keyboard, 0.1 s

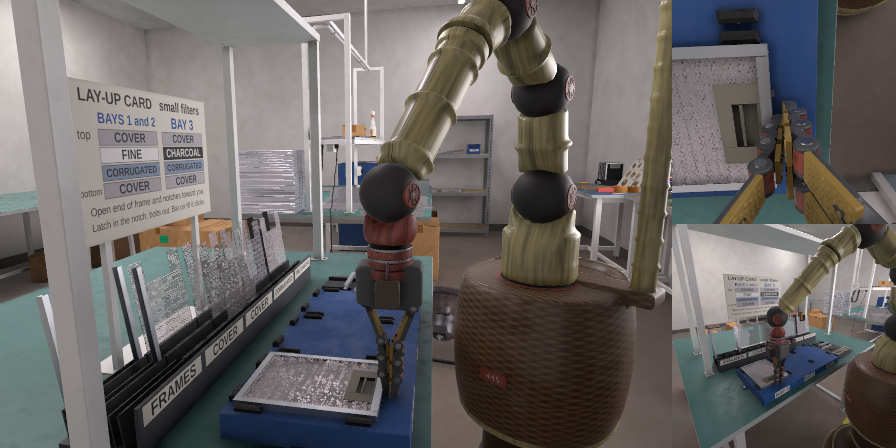R 75 341 602, 1 100 0, 98 -1 -21, 0. Base. Camera 1152, 0 17 98, 100 2 0

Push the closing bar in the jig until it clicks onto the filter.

> d6 r3 z40
